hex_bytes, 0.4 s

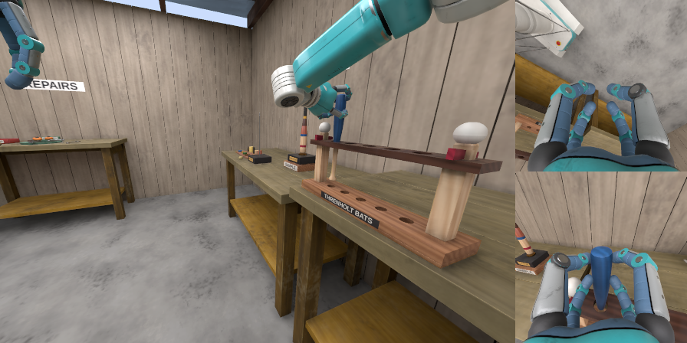R 242 -47 577, 81 13 57, 33 70 -64, 38, tips 0 -25 123, 27 0 123, 0 26 122, -25 0 123. L -308 -53 237, 0 100 3, -98 1 -22, 28, tips 0 20 123, 21 0 123, 0 -21 123, -21 0 123. Base. Head -12 15. Camera 236, 0 26 97, 100 0 0

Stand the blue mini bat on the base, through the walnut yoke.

7AB84B80F800800800D0C80080080080080080C80080080C80D800800800800800800800800C7D800800800800800800800800800800800800800800800800800
